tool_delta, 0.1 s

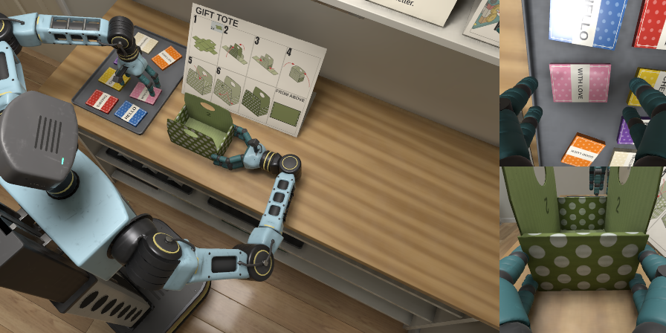R -62 1097 582, -88 17 44, 45 0 89, 103, tips 19 -58 131, 19 61 131, -19 60 132, -19 -58 132. L -343 1057 785, 0 100 -1, -93 0 38, 94, tips 19 56 132, 19 -54 132, -19 -55 133, -19 55 132. Base. Camera 1929, 1 91 42, 100 -1 0

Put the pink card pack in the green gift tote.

R499500500500500500485t500530503i500455501m500456500r500540500 L500500500501499500506t500502499i500496498m500497498r500503499 B500500500
